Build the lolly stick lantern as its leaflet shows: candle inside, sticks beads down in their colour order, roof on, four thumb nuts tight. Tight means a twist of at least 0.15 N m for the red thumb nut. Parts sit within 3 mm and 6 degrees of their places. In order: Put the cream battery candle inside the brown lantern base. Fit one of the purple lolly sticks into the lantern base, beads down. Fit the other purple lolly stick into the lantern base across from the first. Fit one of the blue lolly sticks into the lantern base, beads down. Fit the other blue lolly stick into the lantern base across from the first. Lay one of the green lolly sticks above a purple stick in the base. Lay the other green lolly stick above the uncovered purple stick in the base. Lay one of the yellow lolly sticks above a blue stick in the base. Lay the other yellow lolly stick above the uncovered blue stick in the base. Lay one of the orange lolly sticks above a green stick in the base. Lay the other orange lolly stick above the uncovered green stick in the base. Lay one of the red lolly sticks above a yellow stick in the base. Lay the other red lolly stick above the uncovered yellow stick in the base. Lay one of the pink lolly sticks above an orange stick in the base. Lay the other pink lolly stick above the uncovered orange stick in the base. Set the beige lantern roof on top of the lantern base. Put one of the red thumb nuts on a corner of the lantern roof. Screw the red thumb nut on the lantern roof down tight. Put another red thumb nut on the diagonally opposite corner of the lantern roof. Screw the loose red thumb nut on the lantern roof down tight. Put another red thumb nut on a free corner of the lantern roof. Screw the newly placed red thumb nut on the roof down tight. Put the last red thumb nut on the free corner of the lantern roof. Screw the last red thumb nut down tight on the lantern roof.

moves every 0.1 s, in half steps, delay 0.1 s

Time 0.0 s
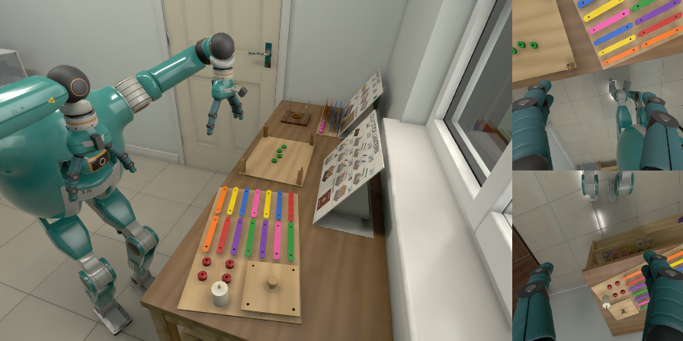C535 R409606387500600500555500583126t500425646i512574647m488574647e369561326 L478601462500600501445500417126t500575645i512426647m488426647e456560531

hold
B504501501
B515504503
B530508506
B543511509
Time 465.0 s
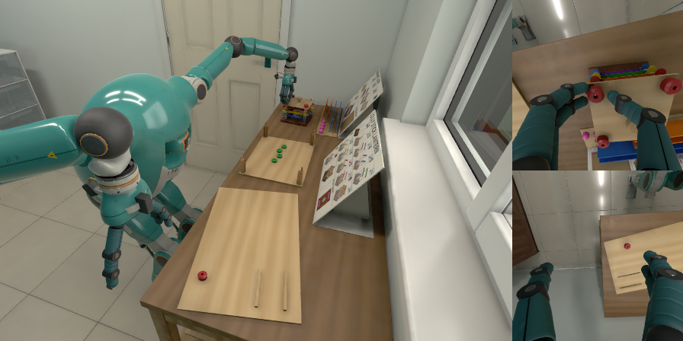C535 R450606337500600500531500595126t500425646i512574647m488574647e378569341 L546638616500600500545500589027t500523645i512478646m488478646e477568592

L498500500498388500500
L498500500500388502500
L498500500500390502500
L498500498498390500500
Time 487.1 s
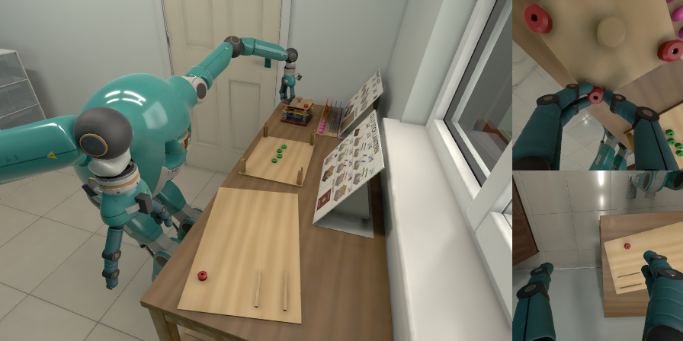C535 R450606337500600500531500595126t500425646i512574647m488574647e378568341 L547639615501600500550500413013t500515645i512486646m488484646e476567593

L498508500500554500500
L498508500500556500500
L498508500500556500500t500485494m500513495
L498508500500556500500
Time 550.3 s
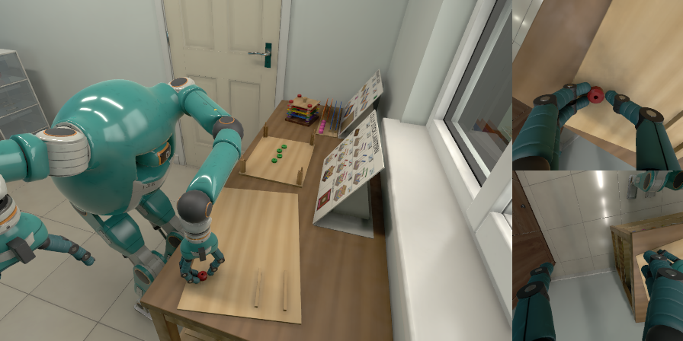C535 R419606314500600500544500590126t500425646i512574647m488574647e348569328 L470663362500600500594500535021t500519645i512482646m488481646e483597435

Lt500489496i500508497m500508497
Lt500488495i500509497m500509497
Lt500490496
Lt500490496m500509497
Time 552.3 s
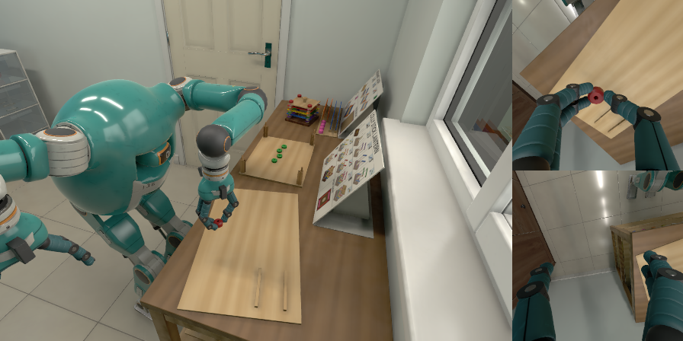C535 R419606314500600500544500590126t500425646i512574647m488574647e348569328 L480634381500600499584501554015t500516645i512486646m488483646e500580454

Lt500494498m500506498
B500502500
B499506500
B499510500
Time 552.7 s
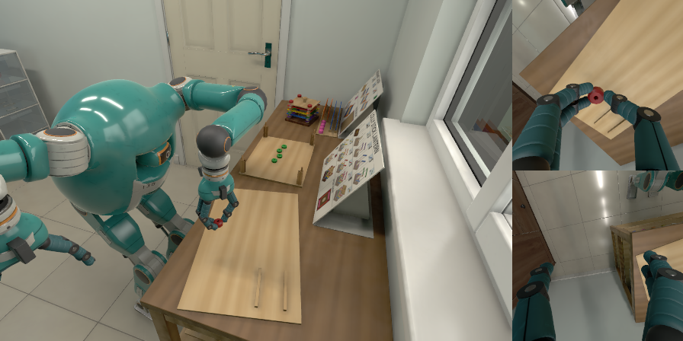C535 R419606314500600500544500590126t500425646i512574647m488574647e348569328 L480634382500600500584500554015t500516645i512486646m488483646e500580454

B498514500
B498517500
L500500500 B497520500
B497524500
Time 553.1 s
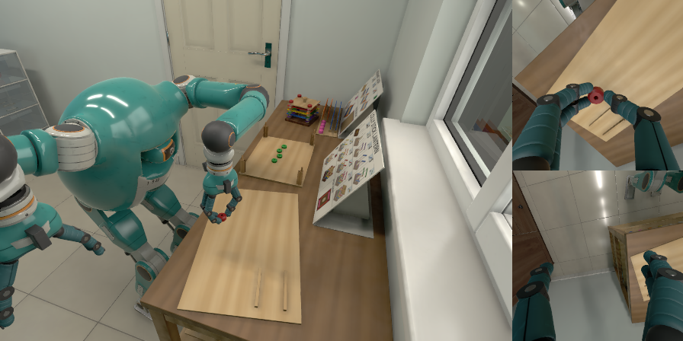C535 R421606321500600500544500590126t500425646i512574647m488574647e350569334 L482634388500600500584500554015t500516645i512486646m488483646e502580459

B496527500
B496530500
B496532500
B495534500
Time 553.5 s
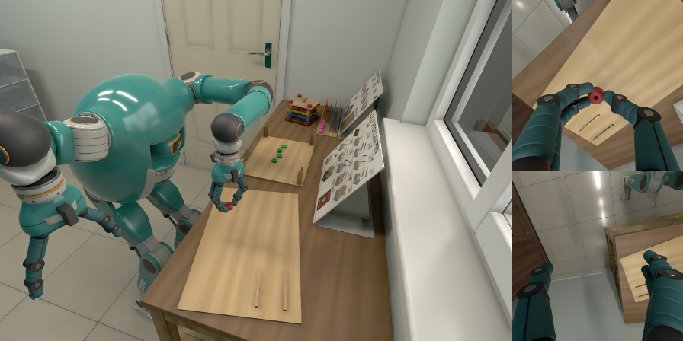C535 R424606331500600500544500590126t500425646i512574647m488574647e354569345 L485634398500600500584500554015t500516645i512486646m488483646e505580470

B495535500
B495536500
B495537500
B495538500
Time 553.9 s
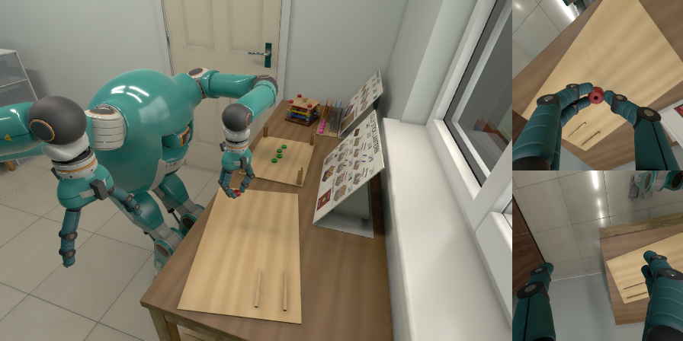C535 R430606348500600500544500590126t500425646i512574647m488574647e359569360 L491634415500600500584500554015t500516645i512486646m488483646e510580485

B495538500
B495538500
B495537500
B495535500
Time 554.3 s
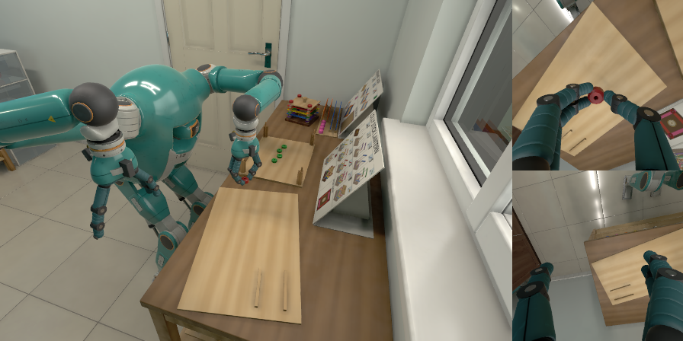C535 R435606364500600500544500590126t500425646i512574647m488574647e364569376 L496634431500600500584500554015t500516645i512486646m488483646e516580501

B496533500
B496531500
B496529500
B496526500
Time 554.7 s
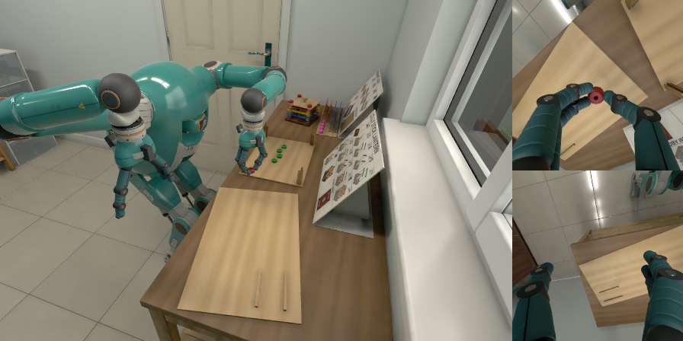C535 R440606378500600500544500590126t500425646i512574647m488574647e369569390 L501634445499600500584501554015t500516645i512486646m488483646e521580515

B497523500
B497520500
B498517500
B498513500
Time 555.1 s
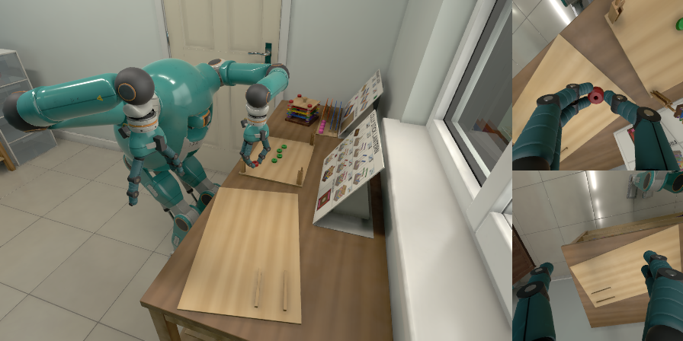C535 R443606386500600500544500590126t500425646i512574647m488574647e372569400 L504634453499600500584501554015t500516645i512486646m488483646e524580525

B499509500
B500505500
hold
hold
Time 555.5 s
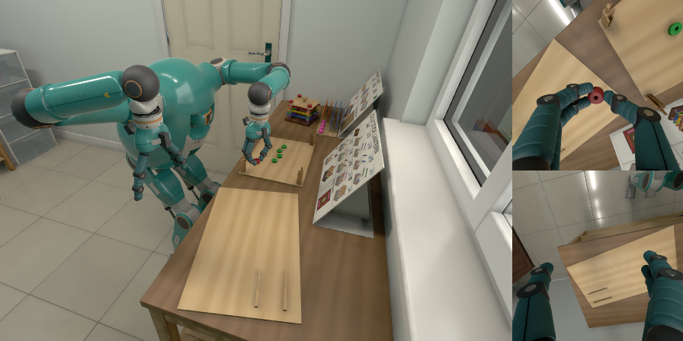C535 R444606390500600500544500590126t500425646i512574647m488574647e374569404 L505634458500600500584501554015t500516645i512486646m488483646e525580529

hold
hold
hold
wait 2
L509500516500494500500
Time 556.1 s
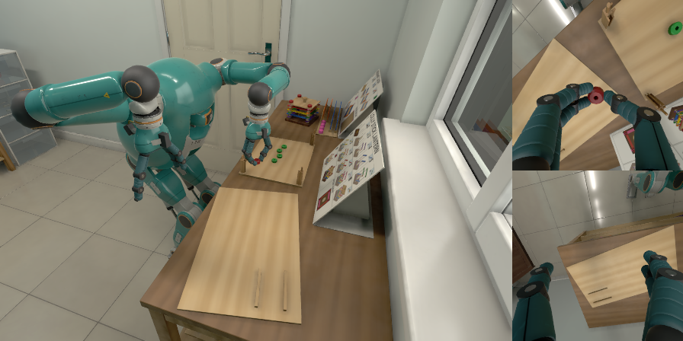C535 R444606390500600500544500590126t500425646i512574647m488574647e374569404 L505634457500600500584500554015t500516645i512486646m488483646e525580529

L519500538500488500500
L533498563500486500500
L541498583500484500500
L545498592500488500500
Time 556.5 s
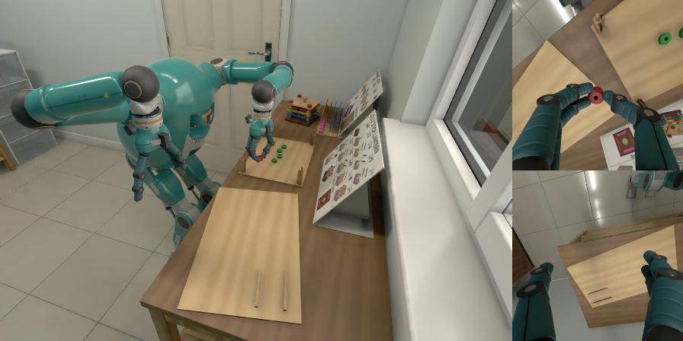C535 R444606390500600500544500590126t500425646i512574647m488574647e374569404 L509634465500600500580500560015t500516645i512486646m488483646e531580537

L547498595502492500500
L547498595502492500500
L547498595502490502500
L549498595502488502500
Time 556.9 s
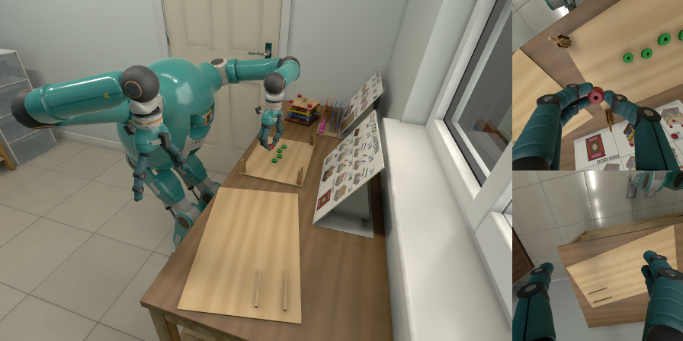C535 R444606390500600500544500590126t500425646i512574647m488574647e374569404 L520633486500600499575500566015t500516645i512486646m488483646e539580558

L547498595502486500500
L547498593500482500500
L547498593500480500500
L547500595502478500500
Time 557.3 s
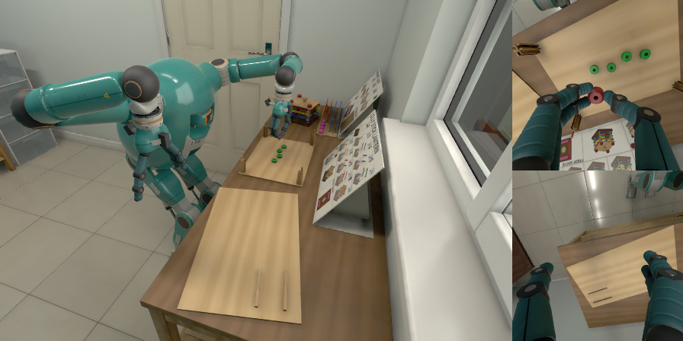C535 R444606390500600500544500590126t500425646i512574647m488574647e374569404 L529633504499600499568501573015t500516645i512486646m488483646e542580581

L547498595502474500500e480490596
L547498593502472500500e474488593
L547498593500470500500e467486587
L547498593500468500500e463492585
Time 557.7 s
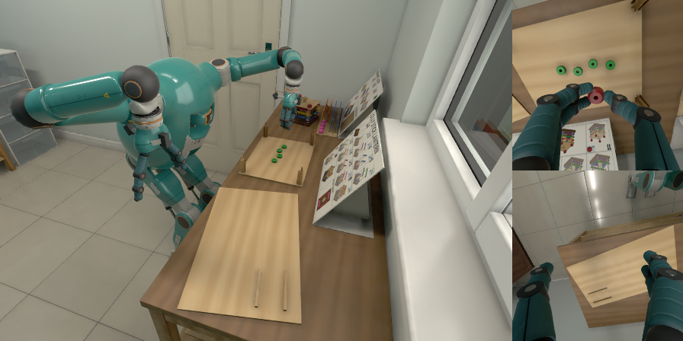C535 R444606390500600500544500590126t500425646i512574647m488574647e374568404 L541633528499600500551501586015t500516645i512486646m488483646e537578603

L547498595502466500500e461492576
L549498595502464500500
L547500593502462500500
L547498595500462498500
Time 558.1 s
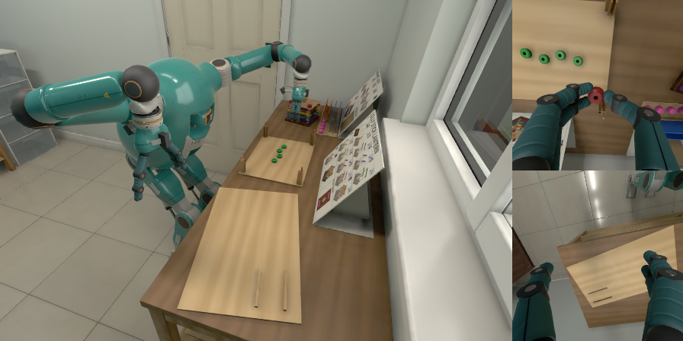C535 R444606390500600500544500590126t500425646i512574647m488574647e374569404 L551632549499600500527501596015t500516645i512486646m488483646e529576620

L547498595500462498500
L547498595502462500500
L547498593502462500500
L547498595500460500500
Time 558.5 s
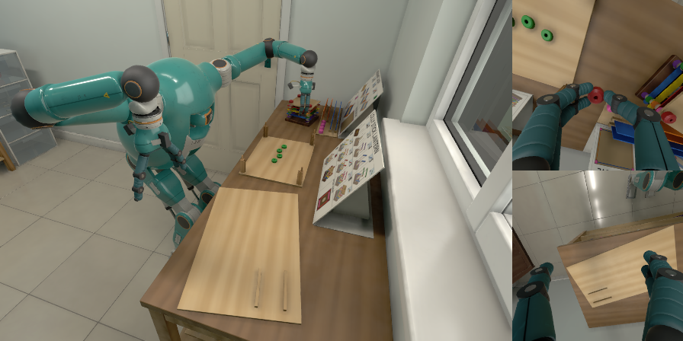C535 R444606390500600500544500590126t500425646i512574647m488574647e374569404 L561632567500600499502501600015t500516645i512486646m488483646e520575631

L549498595500460500500
L547498595502460500500
L547500593502460500500
L547500593500460498500
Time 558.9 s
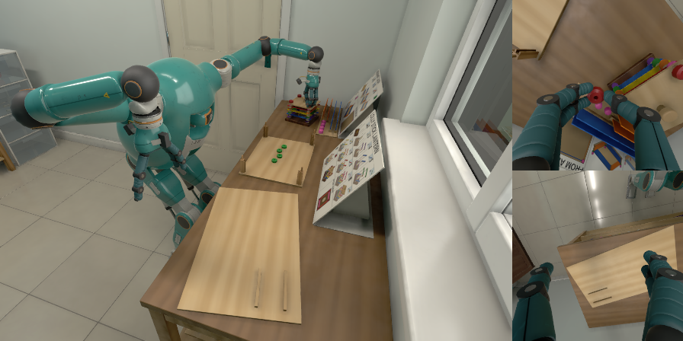C535 R444606390500600500544500590126t500425646i512574647m488574647e374569404 L572631591499600500468500595015t500516645i512486646m488483646e514574636

L547502595500460498500
L547504595500460498500
L547506593502460500500
L548510591502460500500
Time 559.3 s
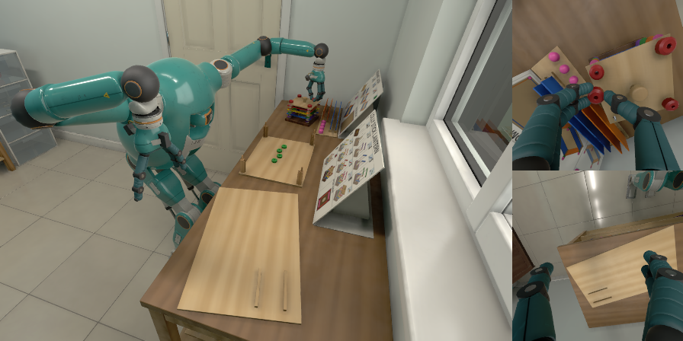C535 R444606390500600500544500590126t500425646i512574647m488574647e374569404 L583632612499600499440500580015t500516645i512486646m488483646e513574637

L545514586502462500500
L532512565500472498500
L521508541500484498500e515502487
L511504518
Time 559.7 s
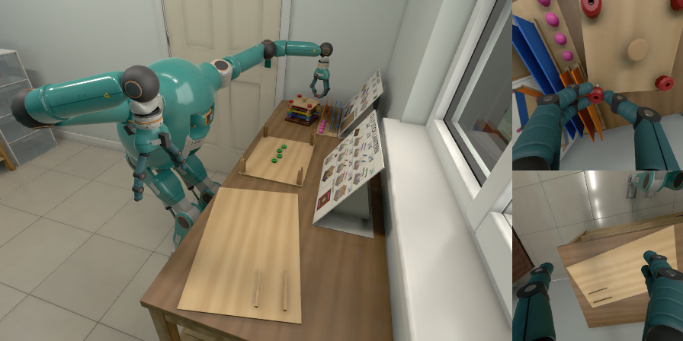C535 R444606390500600500544500590126t500425646i512574647m488574647e374569404 L592634630499600499421500561015t500516645i512486646m488483646e518578634

hold
hold
hold
hold
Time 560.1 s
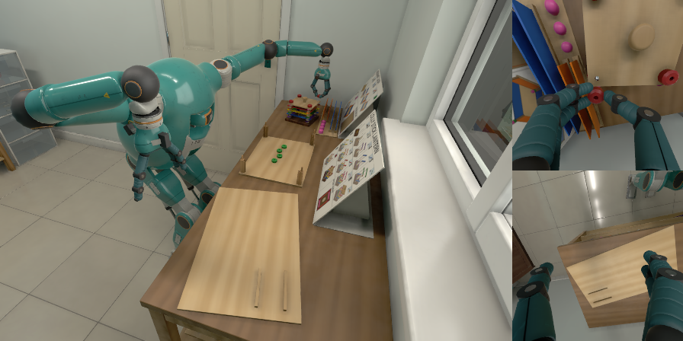C535 R444606390500600500544500590126t500425646i512574647m488574647e374569404 L593635632500600500419500559015t500516645i512486646m488483646e519577633

L497500495500490500500
L493500493500482500500
L494500491500480500500
L494500491500478500500
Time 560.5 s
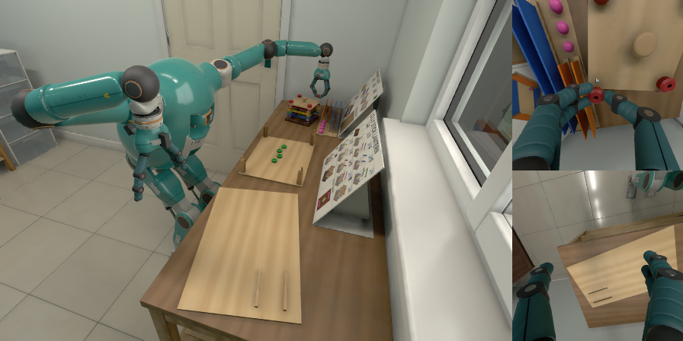C535 R444606390500600500544500590126t500425646i512574647m488574647e374569404 L592635631500600500415500552015t500516645i512486646m488483646e518577633

L494500491500478500500
L494500491500480500500
L495500493500486500500
L497500495500490500500
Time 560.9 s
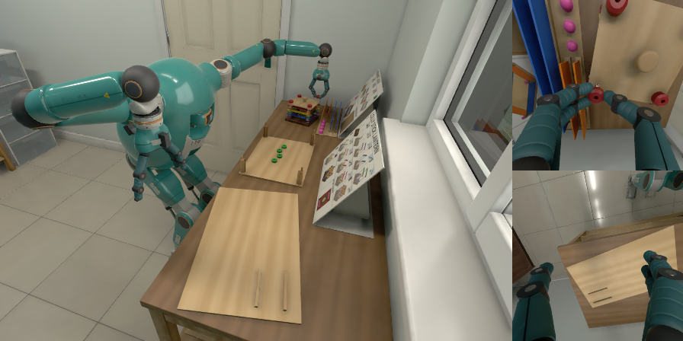C535 R444606390500600500544500590126t500425646i512574647m488574647e374569404 L591635629500600500408500538015t500516645i512486646m488483646e517576635

L498500498500492500500
L499500496500494500500e500492498
L499500496500494500500e499484496
L496500497500494500500e499476494
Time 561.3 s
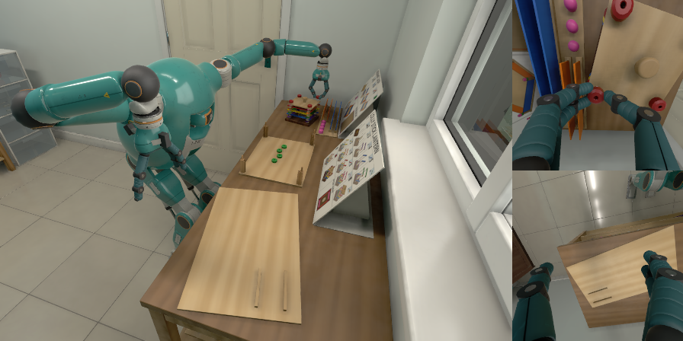C535 R444606390500600500544500590126t500425646i512574647m488574647e374569404 L591635628500600500406500533015t500516645i512486646m488483646e516576635

L496502497500494500500e499476494
L498504498e500478492
L498506502500498500500e499482494
L500510502500498500500
